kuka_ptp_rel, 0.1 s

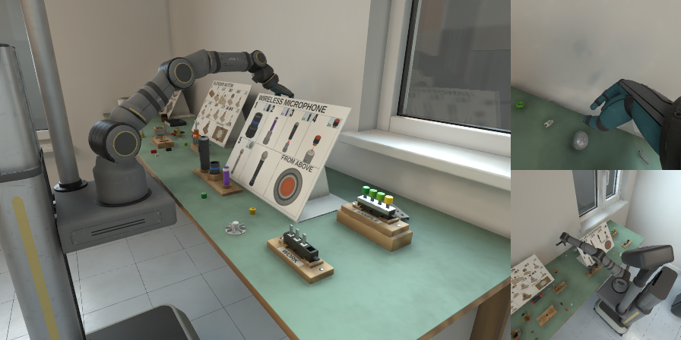R joints -18 46 -12 45 -15 57 39, 677 81 182, 4 -2 -100, 92 -38 4, 7, tips 13 25 104, 13 53 105, 5 36 62. Torso joints 434. Base. Camera -62 -899 379, 50 80 -33, 85 -53 -1

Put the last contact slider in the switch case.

PTP_REL {A1 -1.57, A2 3.13, A3 -1.79, A4 -0.46, A5 -0.86, A6 0.14, A7 5.86}
GRIP(6.6)
